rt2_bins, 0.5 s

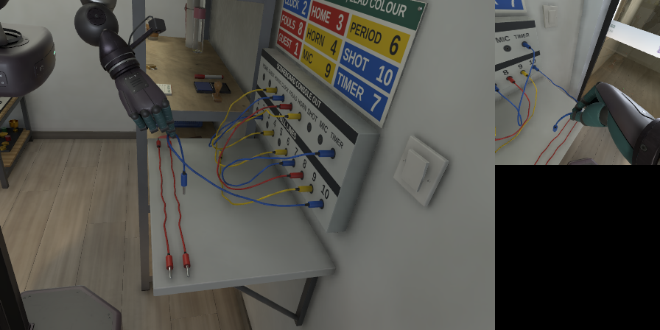R 401 -137 276, 40 14 -91, 32 -95 0, 0, tips 15 41 126, 16 54 126, 6 45 63, -10 43 56, -22 42 51. Base. Camera 350 -807 607, 28 81 -51, 96 -25 13

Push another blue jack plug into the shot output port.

0 128 128 128 128 128 128 255 128 128 128 128 128 128 128 128 128 128 128 128 128 128 128 128 128 128
